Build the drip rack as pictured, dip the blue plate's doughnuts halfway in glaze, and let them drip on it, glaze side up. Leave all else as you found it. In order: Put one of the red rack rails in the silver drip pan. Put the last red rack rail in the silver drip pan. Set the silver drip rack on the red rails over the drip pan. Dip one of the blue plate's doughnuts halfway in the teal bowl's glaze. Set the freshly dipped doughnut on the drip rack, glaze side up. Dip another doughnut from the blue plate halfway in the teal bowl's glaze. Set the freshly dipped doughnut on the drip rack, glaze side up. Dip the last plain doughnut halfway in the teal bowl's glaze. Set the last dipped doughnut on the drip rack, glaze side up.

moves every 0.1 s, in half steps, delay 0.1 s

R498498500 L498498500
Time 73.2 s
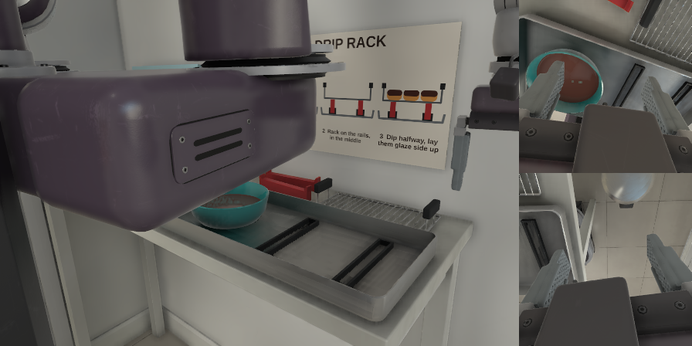C517 R577541360501600500585500447094e551420349 L510535426500600500585500447094e472423407

B498505495
B495518483
B491533468
B488544457
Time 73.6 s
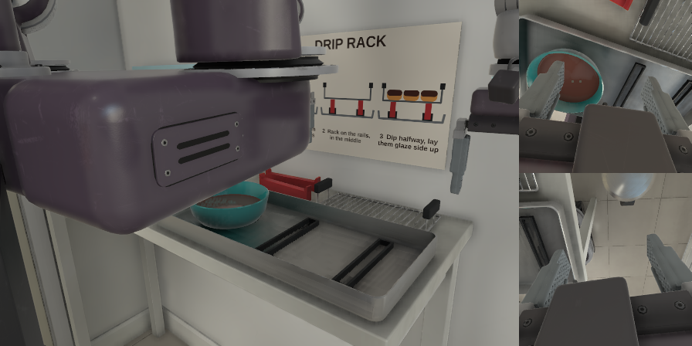C517 R572542356500600500582500443094e545420347 L508536425499600501582501443094e468423408

R487492502 B487548454
B488542459
B492528473
B497511488
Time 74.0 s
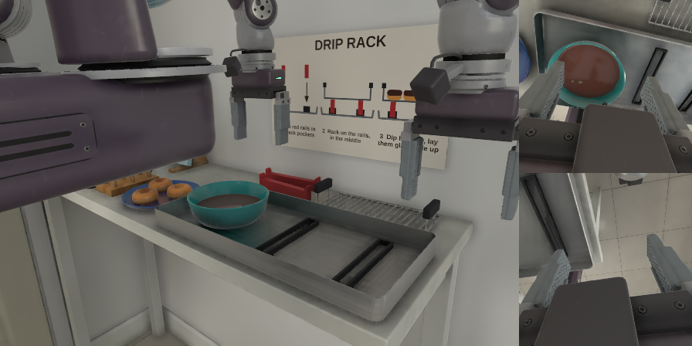C517 R553540348501600500575499434094e528420341 L498535424501600500575500434094e459423410

hold
hold
hold
hold
